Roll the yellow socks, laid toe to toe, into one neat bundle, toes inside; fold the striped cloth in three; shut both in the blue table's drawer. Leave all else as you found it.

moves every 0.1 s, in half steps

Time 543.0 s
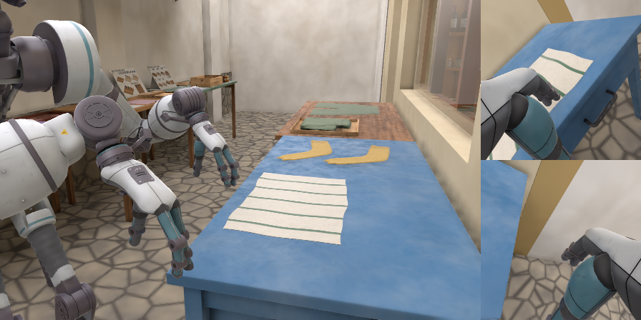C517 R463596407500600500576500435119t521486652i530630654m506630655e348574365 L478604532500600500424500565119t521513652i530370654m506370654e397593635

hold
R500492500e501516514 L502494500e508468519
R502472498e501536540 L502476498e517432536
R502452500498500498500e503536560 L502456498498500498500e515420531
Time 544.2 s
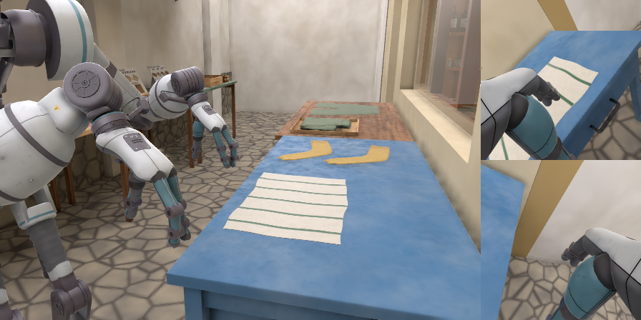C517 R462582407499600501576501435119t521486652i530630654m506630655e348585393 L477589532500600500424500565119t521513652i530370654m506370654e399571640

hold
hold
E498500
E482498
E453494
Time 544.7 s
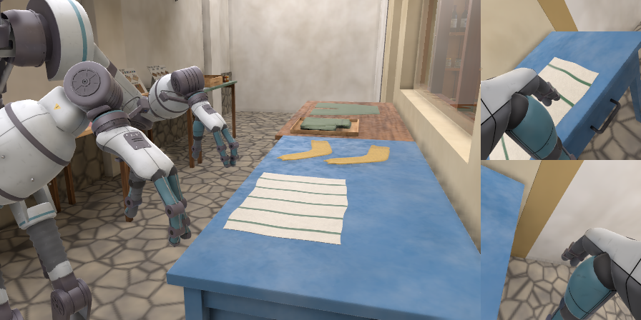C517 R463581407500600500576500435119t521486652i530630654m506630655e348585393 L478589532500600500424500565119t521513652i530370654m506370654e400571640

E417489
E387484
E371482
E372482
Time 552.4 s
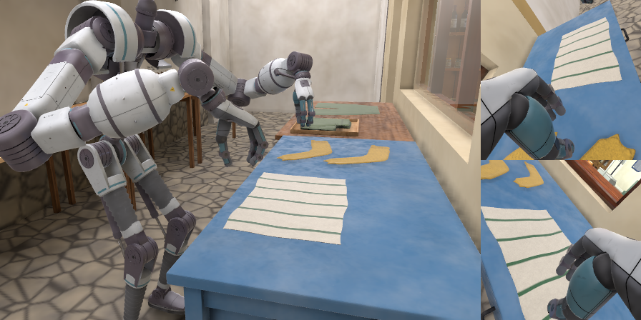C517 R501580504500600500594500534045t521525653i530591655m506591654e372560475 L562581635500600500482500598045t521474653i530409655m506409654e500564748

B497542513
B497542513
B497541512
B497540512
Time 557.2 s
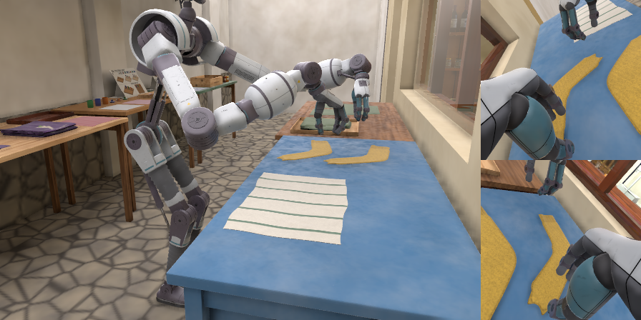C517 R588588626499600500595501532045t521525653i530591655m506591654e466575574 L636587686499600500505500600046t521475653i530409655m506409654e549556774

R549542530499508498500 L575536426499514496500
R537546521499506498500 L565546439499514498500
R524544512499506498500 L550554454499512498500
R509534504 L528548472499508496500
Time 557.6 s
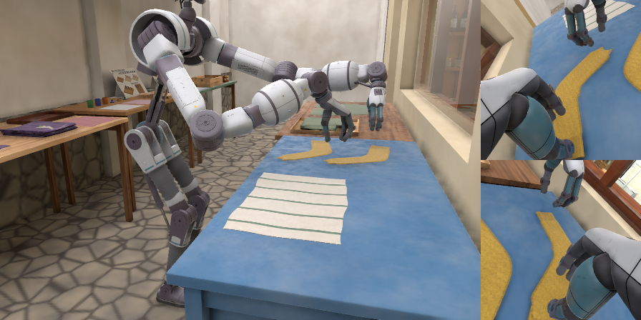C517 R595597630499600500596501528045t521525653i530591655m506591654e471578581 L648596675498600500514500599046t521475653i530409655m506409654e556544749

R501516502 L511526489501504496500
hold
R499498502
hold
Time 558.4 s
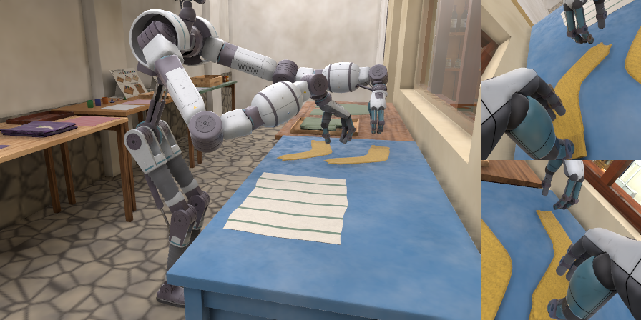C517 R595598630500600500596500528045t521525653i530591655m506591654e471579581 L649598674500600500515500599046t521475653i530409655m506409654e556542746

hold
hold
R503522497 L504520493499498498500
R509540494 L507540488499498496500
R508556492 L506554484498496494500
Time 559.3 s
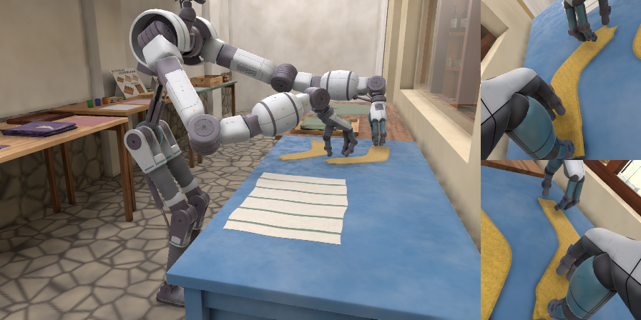C517 R597612628500600500596500527045t521525653i530591655m506591654e468583584 L651612671506600499512500599046t521475653i530409655m506409654e554547743

R501534498 L499536498498498494500
R499520498 L500520500
hold
Ri500501500 L500502500
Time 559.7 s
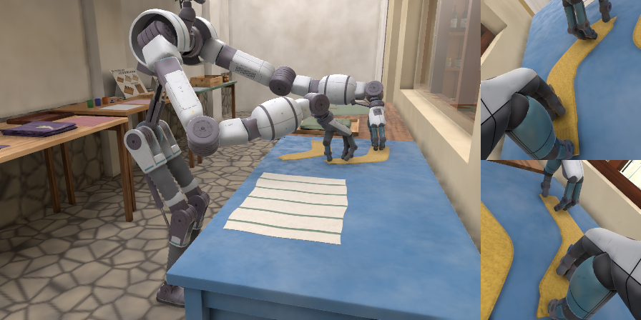C517 R597616628500600500596500527045t521525653i530591655m506591654e467584584 L650616671509600499511500599046t521475653i530409655m506409654e553550743

R500506500t500499500
hold
L502506499
L502512499i501499500
Rt500499500m500501501 L502514499
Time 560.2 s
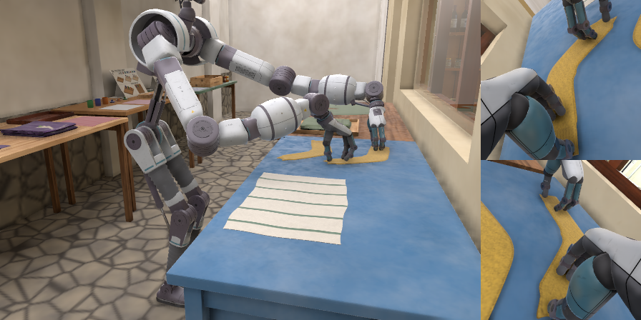C517 R597616628500600500596500527045t521525653i530591654m506591654e467584584 L651616670509600498511501599046t521475653i530410654m506409654e553550743

hold
Li500498500
Rt500499500
hold
R502506499t500501500i500499500m500498500 Lt500498500i500500501m500501500
R504508499t500504500i500496500m500495500 L499512498500500500500t500495500i500503500m500505500
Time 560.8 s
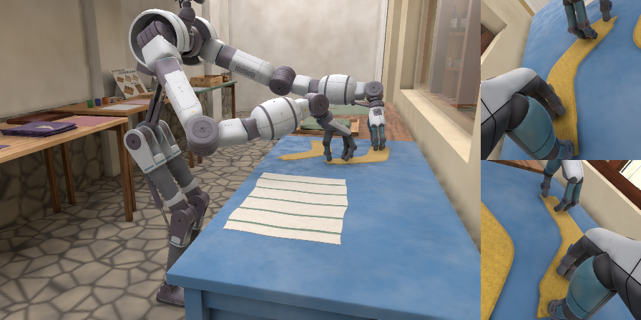C517 R597616628500600500596500527046t521525653i530591654m506591655e467584584 L651616670509600499511500599046t522476653i530410654m506409654e553549742

R506510500m500495500 L499510496499498498500i500504500
R506510500t500504500i500495500m500495500 L499510496t500495500i500504500m500505500
R506510500t500504500i500496500m500495500 L498510494t500495500i500504500m500505500
R508510500t500504500i500496500m500495500 L498510494i500504500m500505500
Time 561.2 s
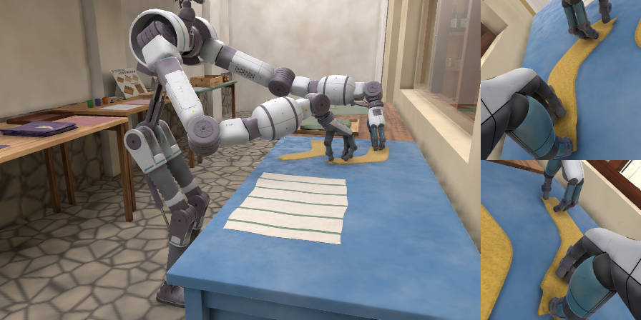C517 R598616628500600500596500527035t521529653i529585654m506584654e468584585 L650616669510599498510501600034t521470653i530414654m506417654e552551744

R508510500t500504500i500496500m500495500 L498510492t501496500i500504500m500505500
R508510500t500505500i500496500m500495500 L498510492t501495500i500504500m500505500
R508510500t500505500i500496500m500495500 L498510492t501495500m500505500
R508510500t500505500i500496500m500495500 L498510492501502502500t501495500i500503501m500505500
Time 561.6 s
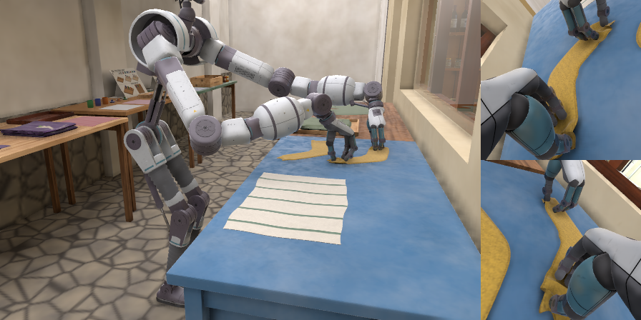C517 R600616629500600500596500527026t521532653i530580654m506579654e470584586 L650616668510599498510501600025t521466653i529419654m506422654e552552743

R508510500t500505500i500496500m500495500 L498510492t501495500i500503501m500505500
R508510500t500501500i500496501m500495500 L498510492t501495500i500504500m500505500
R509510502t500499500i500497501m500495500 L498510492t500495500i501505500m500505500
R509510502i500496500m500495500 L498510492t500495500m500505500
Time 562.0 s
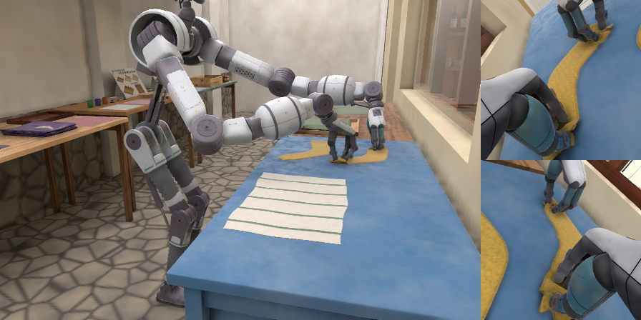C517 R601616629500600500596500527019t521533654i529573655m506572654e471583586 L649616667509600498511501599013t521461654i530426654m506429654e552551742

R508510500i500495500m500495500 L497510490t500494500i500504500m500505500
R508510500i500495500m500495500 L496510493t501494500i500504501m500505500
R508510500i500495500m500495500 L496510493t501494500m500505500
Ri500495500m500495500 Lt501494500i500504501m500505500
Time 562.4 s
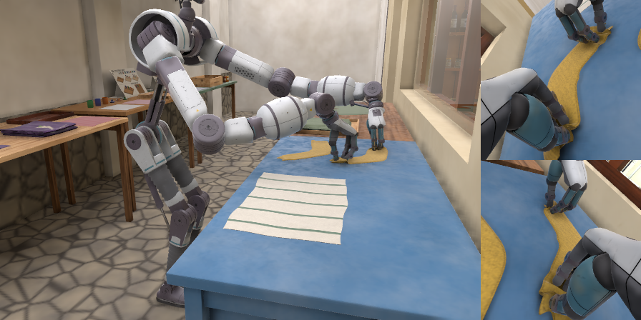C517 R603616629500600500596500527013t521532654i529567654m506565655e472583587 L648616665510600498511501599001t521455654i530432655m506435655e552552742

R504508499i500495500m500495500 L499508496501500502500t501493500i500505500m500505500
Ri500495500m500496500 Lt501492499i500506499
R501506498t500505500i500498500m499500500 L502508499i500504499m500503499
R499504498t501511498i500497498m500499499 L502506499t502486495i500508497m500505497
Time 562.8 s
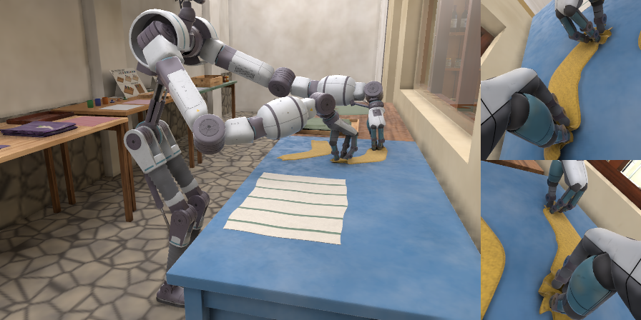C517 R603616629500600500596500527006t521535654i529561654m506562654e473583587 L648616665509600499511500599000t521454655i530434655m506437656e552551741

R499502498t501517496i500493497m500496498 L500504500t502481494i500511496m500507496
R500500500t501517496i500494497m501494498 L500502500t502479493i499512495m501507496
R500496500 L500500500i499512496
R500488500t502515496i500495498 L500488500m501507497
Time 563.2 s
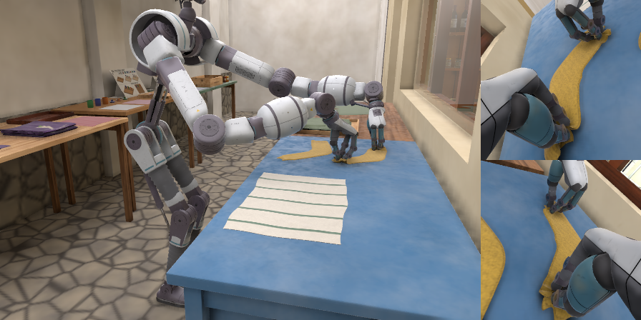C517 R603616629500600500596500527000t520540653i530557653m506559653e472583587 L648616665509600499511500599000t521454654i530434655m506437655e552551742

R500478500t502516496i500494498 L498476499
R501466502 L492460500
R497458503 L485454500e501504533
R495454505t502515496 L480452501
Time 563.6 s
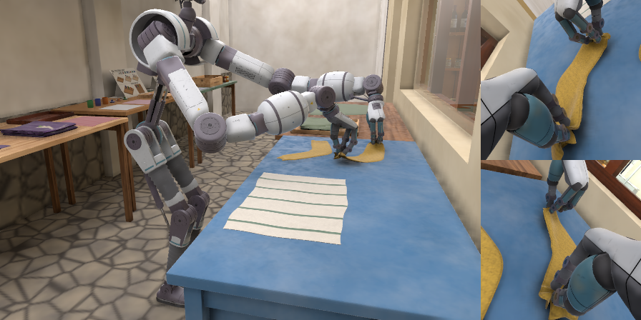C517 R603608629500600500596500527000t521541653i531558653m507559654e474581586 L647607665509600499510500599000t521454654i530435656m506438655e552552746

R494452510 L474454503
R493452512 L465460501
R493456512 L465462501
R494472508 L475476500
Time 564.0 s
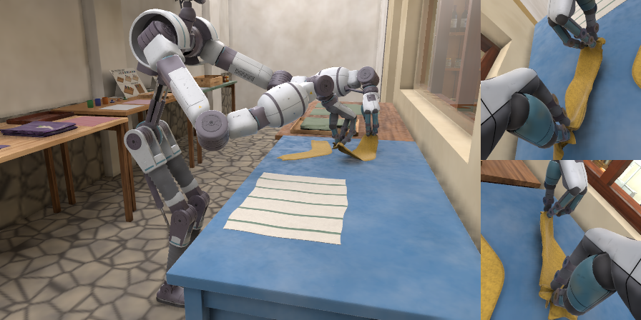C517 R601599632500600500596500527000t521541653i531558654m506559654e476579585 L640599665509600499510500599000t521454654i530435656m506438655e551555754

hold
hold
hold
hold
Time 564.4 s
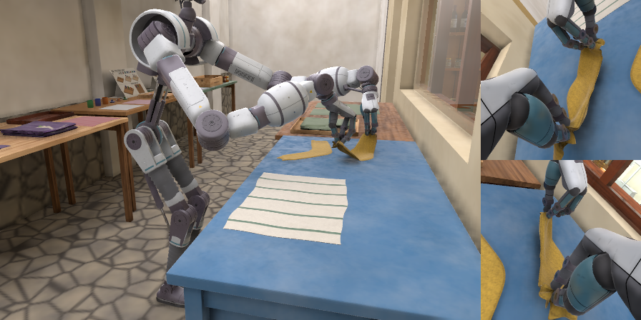C517 R601598632500600500596500527000t521541653i531558654m506559654e476579585 L640599665509600499510500599000t521454654i530435656m506438655e551556755

hold
hold
R499500502
hold
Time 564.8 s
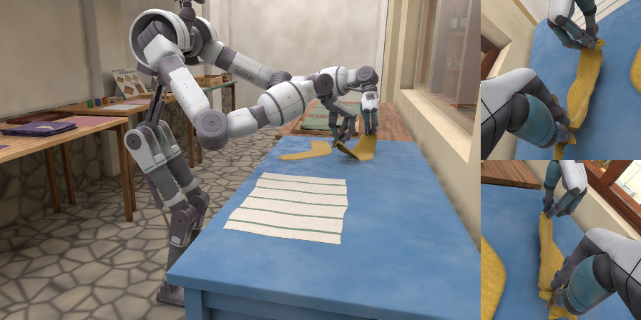C517 R601598632500600500596500527000t521541653i531558654m506559654e476579585 L640599665509600499511500599000t521454654i530435656m506438655e551556755

hold
hold
hold
R474482503500494500500 L471484508501496502500
R448464506500490500500 L441468518501492504500
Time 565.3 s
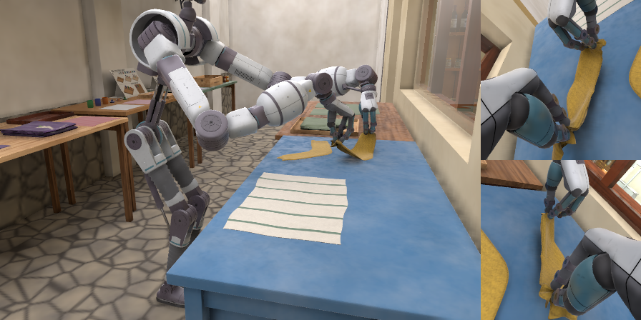C517 R598596632500600500596500529000t521542653i531558654m506559654e475579584 L636597666508600499509500600000t521454654i530435656m506438655e550557756

R427458507500488500500 L419462530501490504500
R420468511502488499500 L416466533499488504500
R419486513502486499500 L417482537500488506500
R419500515501486502500 L420496540500488506500
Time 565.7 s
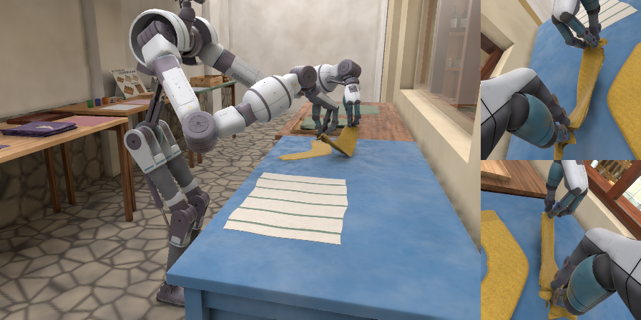C517 R585590634501600500593499536000t521542653i531558654m506559654e466579578 L622591672507600499502501600000t521454654i530435656m506438655e544566771

R422518517501486502500 L423512543500490506500
R425528520501486502500 L426522547500490506500
R427540522501486502500 L429536550502490508500
R434546524501488502500 L434544549502488506500
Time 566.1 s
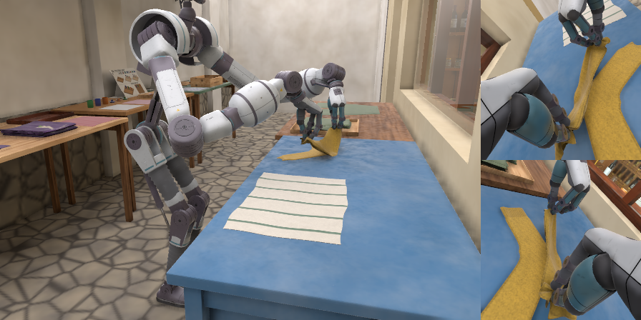C517 R568596639501600500589499546000t521542653i531558654m506559654e454581573 L605596682503600500493500600000t521454654i530435656m506438655e535574786

R440556524501488502500 L442556547502488506500e449530565
R447560525501488502500 L448562545500490506500
R455562525 L453566542
R463562524 L457566534501498502500
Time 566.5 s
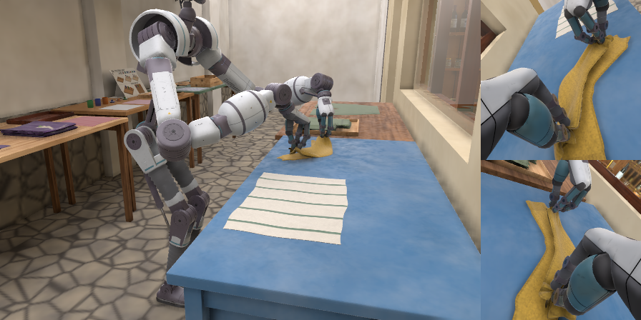C517 R557608644500600501586500551000t521542653i531558654m506559654e443584573 L594608691500600500487500599000t521454654i530435656m506438655e524580798

R475554523 L466560519
R486544518 L475550509t502481494m501506497
R492526508t501506497i499503500m499506500 L487530506t501491496i499502498m500497499
R494512500t501492500i499521503m499523502 L496514507t500510499i500484501m500487499
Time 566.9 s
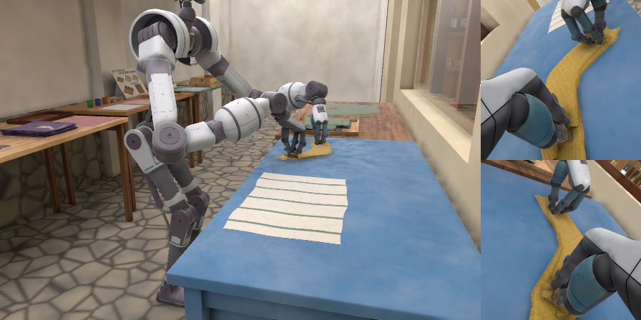C517 R554615646500600500586500551000t520543652i530561654m506563654e439587575 L590616693500600500487500599000t521453654i530433655m506435655e518584802

R491504496t501481501i500533502m499535503 L501506510t500524500i500474500m500472502
R491504496t501478501i499527500m500527500 L503504510t500527500i500477500m500477500
R490504494t500482500i500525498m501520499 L503504510t500523499i500477498m500478499
R492504494t500493500i500516497m501513498 L503504510t500515498i499484497m500482498
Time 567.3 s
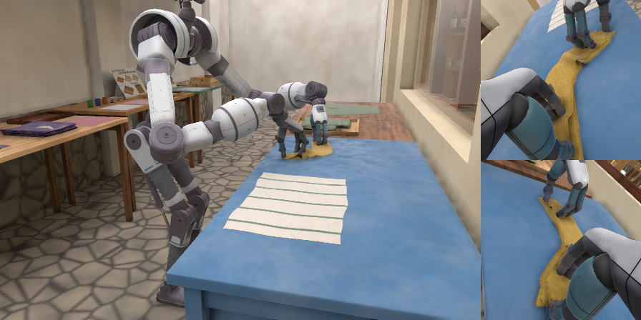C517 R552616646500600501586499551055t521520653i530595654m506595654e436587574 L590616695500600500487500599054t521481653i530406654m506408654e517583804

R492502494t500499500i500512498 L503502510t500503500i499488498m500485499
R492502494t500502500m500504500 L503502510t500497501
R490500494t500502500i500501500m500501501 L503500512t500495501i500499501m500496501
R490502494i500495501m500498501 L503500512t500496500i501502501m500500501
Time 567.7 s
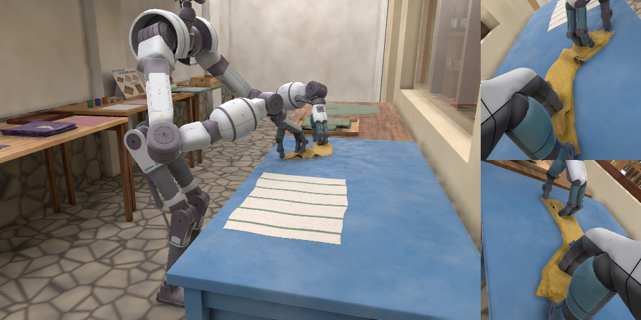C517 R550616645500600501586499551060t521521653i530602653m506601654e435586573 L590616697500600500487500599062t521479653i529397653m506397653e517583805

R490502494i500492502m500497501 L503500512t500497500i501504501m500503501
R493500496i500499502m499501501 L501498510t500499500i500505501m500505501
R495486497499502498500t500503500i500498501m499498501 L499474511494502502500i500505501m500505501
R498472499501506496500i500495500m500496500 L493448514490506501500i500505501m500505501
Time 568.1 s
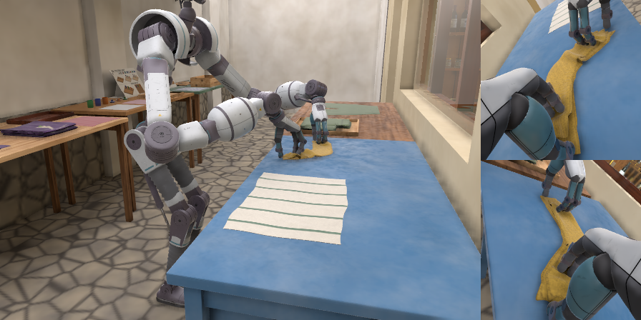C517 R549615644501600501586499551057t521522653i530599655m506600655e433586571 L590615699500600499488501599056t521478653i530402654m506401654e516582807

R501462498503508495500i500495500m500495500 L485426529485508500500m500504500
R503462495503510495500i500495500m500495500 L471422545484510500500i500502500
R506464492503510495500m500495500 L460428560482510501500
R508470490503508495500t500502500m500499500 L455440570482510501500
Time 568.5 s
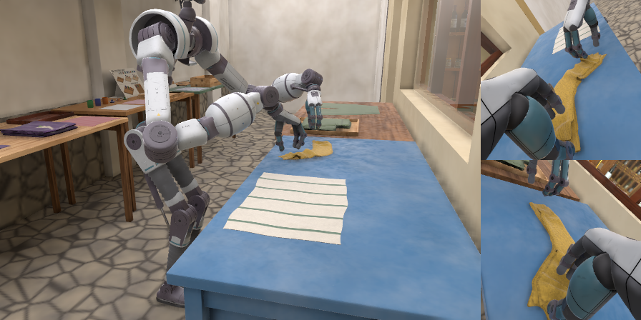C517 R550607643505600503589494544047t522524653i530592655m506593654e432585571 L584598709500599486495514599052t521478653i530406655m506405654e512578817

R508480492t500507499i500496499m500499499 L450454577482510501500
Rt500499500i500499500m500499500 L447460580482510501500
Rt500498500 L446468583482510501500
L444474585482512501500
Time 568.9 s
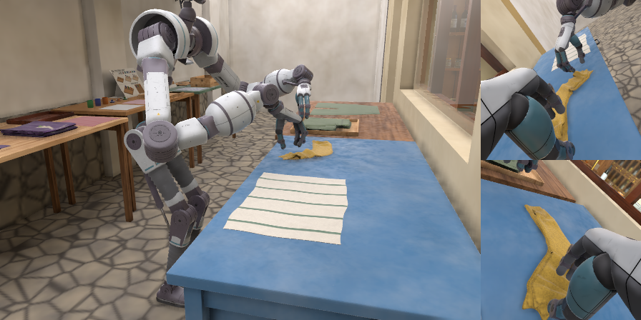C517 R551605642506600504590493544046t521525653i530591655m506592654e432585570 L574590724499596474501526596052t521478653i530406655m506405654e500574833

L444480585480512501500
L445484587482512503500e418486557
L445488587482510503500e416488549
L447490580484510502500
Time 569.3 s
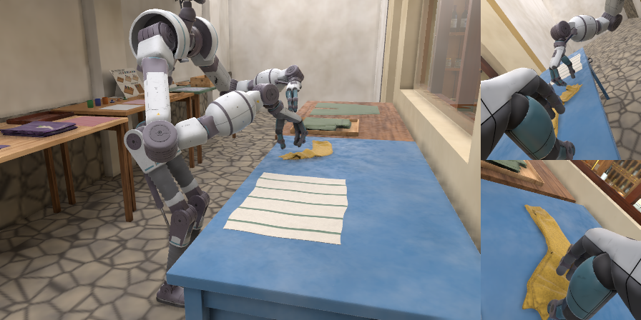C517 R551605642506600504590493544046t521525653i530591655m506592654e432585570 L562586741497592461508539592052t521478653i530406655m506405654e483571845

L464496553490508501500
L485500523496504501500
hold
hold
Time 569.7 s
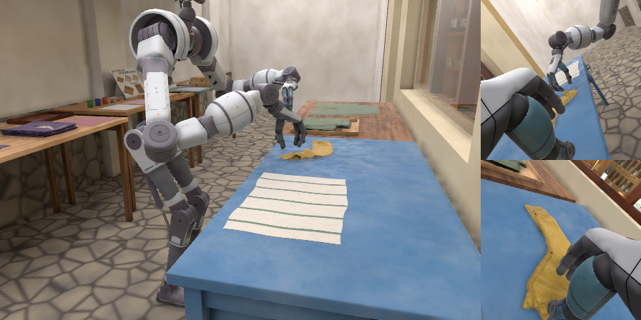C517 R551605642506600503590493544046t521525653i530591655m506592654e432585570 L559586746496591458510542590052t521478653i530406655m506405654e476570849

hold
hold
hold
L498500501
hold
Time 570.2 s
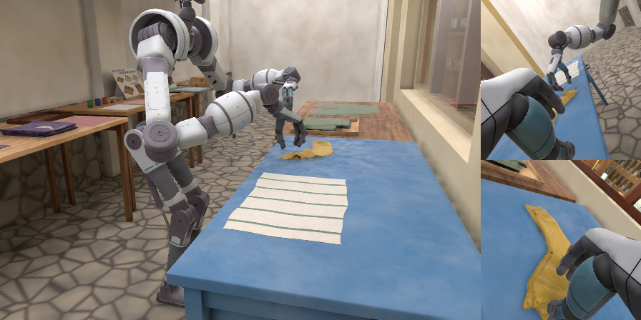C517 R551605642506600503590493544046t521525653i530591655m506592654e432585570 L559586746496591458510542590052t521478653i530406655m506405654e476570849

hold
hold
R502516508501502496500
R504534514504502491500
R502546514504500491500 L500502500
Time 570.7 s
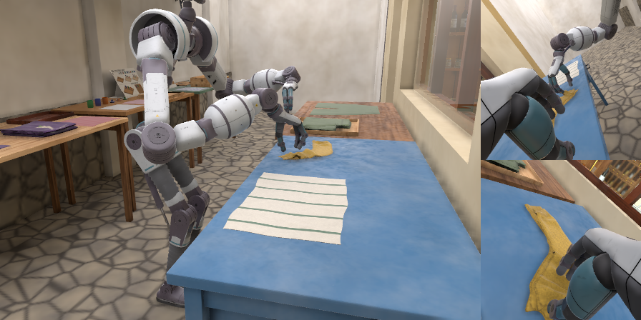C517 R551609644509599505590489543046t521525653i530591655m506592654e430587572 L559586746496591458510542590052t521478653i530406655m506405654e476570849

R502542506504500491500
R501536502504500493500
R500530500502502493500t500501500i500498500m500498500
R501518502t500504500i500495500m500495500
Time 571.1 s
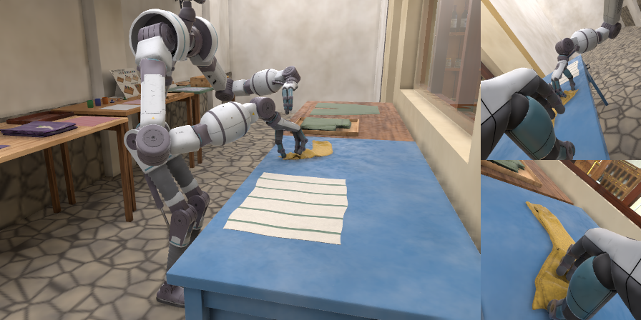C517 R552615644514599506589484542044t521525653i530590655m506590654e425589574 L559586746496591458510542590052t521478653i530406655m506405654e476570849

R502512501i500495500
R507512502i500495500m500495500
R509512504t501504500i500495500m500495500
R509512504i500495500m500495500
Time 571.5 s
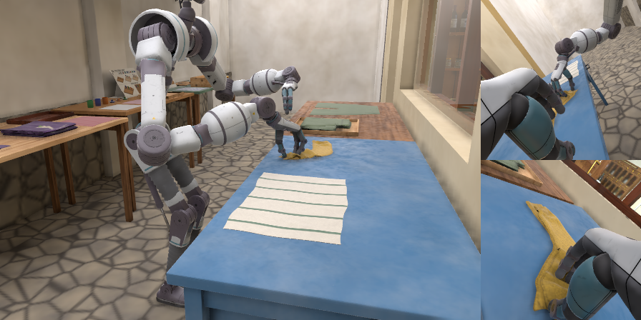C517 R552615645513599506590485542037t521526653i530583655m506584654e426589574 L559586746496591458510542590052t521478653i530406655m506405654e476570849

R509512504t501505500i500495500m500495500
R509512504i500495500m500495500
R509512504t501505500i500495500m500495500
R509512504t501505500i500495500m500495500
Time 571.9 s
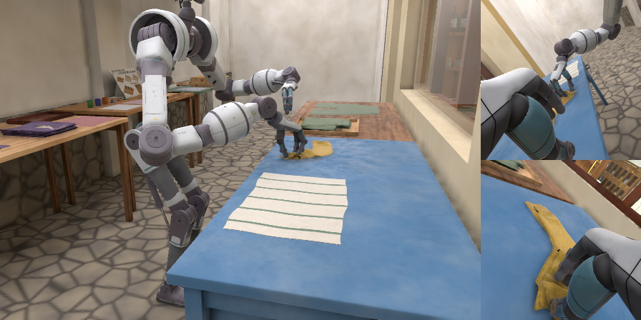C517 R554615645513599506590485542028t521528653i530576655m506577654e427590575 L559586746496591458510542590052t521478653i530406655m506405654e476570849

R509512504t501506500i500495500m500495500
R509512504i500495500m500495500
R509512504t501506500i500494500m500495500
R509512504t501506500i500494500m500495500
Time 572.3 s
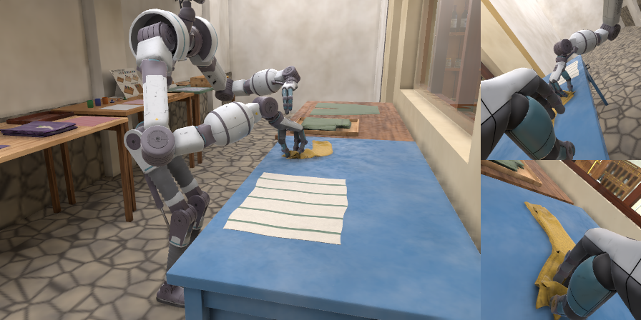C517 R555615646514599506589485542017t521532653i529570655m506571655e428590576 L559586746496591458510542590052t521478653i530406655m506405654e476570849

R509512504t500506500i500494500m500495500
R509510504t500506500i500494500m500495500
R509510502t500506500i500494499m500495500
R507508502t501507500i500495499m500495500
